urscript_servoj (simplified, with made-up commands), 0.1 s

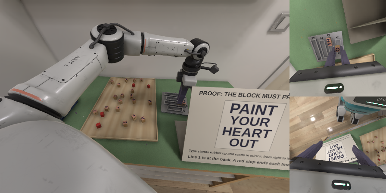R joints 155 31 -114 94 -36 101 -123, 343 -146 378, 0 0 -100, 0 100 0, 128. L joints 104 16 -108 68 -73 83 -20, 559 101 90, 0 0 -100, -93 -37 0, 19. Torso joints 289. Base. Head 34 43. Camera 139 46 464, 61 41 -68, 56 -83 0
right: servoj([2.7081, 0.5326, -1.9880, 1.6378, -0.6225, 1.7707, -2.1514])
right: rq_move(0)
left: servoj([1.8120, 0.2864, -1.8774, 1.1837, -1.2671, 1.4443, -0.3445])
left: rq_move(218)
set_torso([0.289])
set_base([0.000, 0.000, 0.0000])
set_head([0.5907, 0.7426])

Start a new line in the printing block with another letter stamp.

left: servoj([1.7999, 0.2676, -1.8775, 1.1840, -1.2727, 1.4241, -0.2990])
left: rq_move(255)
set_base([0.000, 0.000, -0.0003])
set_head([0.5879, 0.7420])
